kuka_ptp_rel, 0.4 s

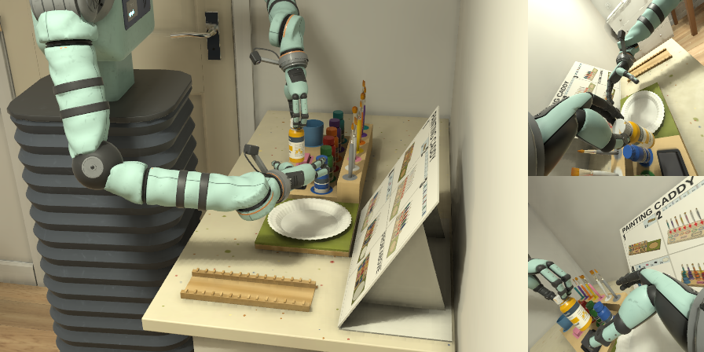R joints 6 19 -9 80 122 -63 7, 422 -121 159, -14 98 -17, 99 14 0, 81, tips 12 -11 103, 18 89 104, 4 89 105. L joints 66 41 -81 104 73 -48 30, 406 -1 205, 0 0 -100, -39 92 0, 19, tips 11 -22 104, 20 -55 105, 5 -54 105. Torso joints 388. Base. Camera 544 -1446 780, -13 89 -44, 99 13 -3

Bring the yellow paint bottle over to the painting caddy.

R: PTP_REL {A1 0.12, A2 -3.34, A3 -1.20, A4 -0.61, A5 0.25, A6 0.89, A7 -0.65}
R: GRIP(57.0)
R: SET_thumb({thumb_x -0.1, thumb_y 17.9, thumb_z 1.7})
R: SET_index({index_x -0.1, index_y -17.3, index_z 1.6})
R: SET_middle({middle_x -0.3, middle_y -12.9, middle_z 0.2})
L: PTP_REL {A1 1.24, A2 0.11, A3 -1.10, A4 -1.78, A5 6.22, A6 2.55, A7 -9.80}
L: GRIP(4.7)
